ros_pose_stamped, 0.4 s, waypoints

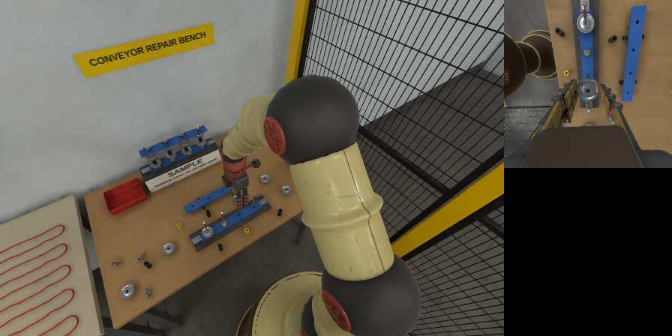R 504 80 161, -1 0 -100, 96 26 -1, 47. Base. Camera 49 170 937, 59 -19 -79, -30 -95 0
pose: {position: {x: 0.5042, y: 0.0801, z: 0.1614}, orientation: {x: -0.607, y: -0.795, z: 0.002, w: 0.002}}
gripper: {position: 0.0468}
base: {forward: 0.0000, left: 0.0000, turn_left: 0.000}

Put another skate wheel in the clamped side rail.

pose: {position: {x: 0.5046, y: 0.0800, z: 0.0932}, orientation: {x: -0.607, y: -0.795, z: 0.002, w: 0.002}}
gripper: {position: 0.0367}
base: {forward: 0.0002, left: 0.0000, turn_left: 0.000}
